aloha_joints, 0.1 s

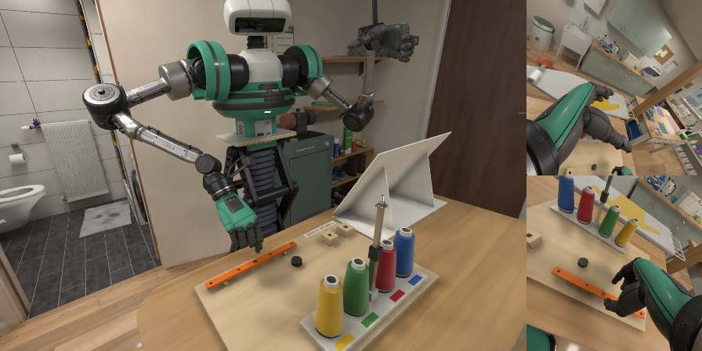R joints 1 78 -36 119 32 -36 61, 385 -290 85, 0 16 -99, 100 0 0, 19, tips 15 23 124, 15 71 125, 7 44 74, -10 41 66, -21 39 60. L joints 41 26 -17 127 50 -73 91, 468 25 531, 16 -94 -29, -98 -18 4, 96, tips 15 12 123, 21 -106 124, 4 -106 125, -13 -107 122, -28 -104 102. Torso joints 427. Base. Camera 842 -545 464, -78 51 -36, 56 83 -5
[0.720, 0.450, -0.290, 2.209, 0.864, -1.266, 1.585, 1.00, 0.015, 0.012, 0.123, 0.021, -0.106, 0.124, 0.004, -0.106, 0.125, -0.013, -0.107, 0.122, -0.028, -0.104, 0.102, 0.014, 1.369, -0.625, 2.084, 0.550, -0.622, 1.070, 0.20, 0.015, 0.023, 0.124, 0.015, 0.071, 0.125, 0.007, 0.044, 0.074, -0.010, 0.041, 0.066, -0.021, 0.039, 0.060, 0.427, 0.000, 0.000, 0.000]

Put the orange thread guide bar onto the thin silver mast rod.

[0.720, 0.451, -0.290, 2.210, 0.864, -1.267, 1.586, 1.00, 0.015, 0.012, 0.123, 0.021, -0.106, 0.124, 0.004, -0.106, 0.125, -0.013, -0.107, 0.122, -0.028, -0.104, 0.102, 0.007, 1.355, -0.630, 2.072, 0.531, -0.618, 1.071, 0.20, 0.015, 0.023, 0.124, 0.015, 0.071, 0.125, 0.006, 0.043, 0.074, -0.010, 0.041, 0.066, -0.021, 0.039, 0.059, 0.427, 0.000, 0.000, 0.000]
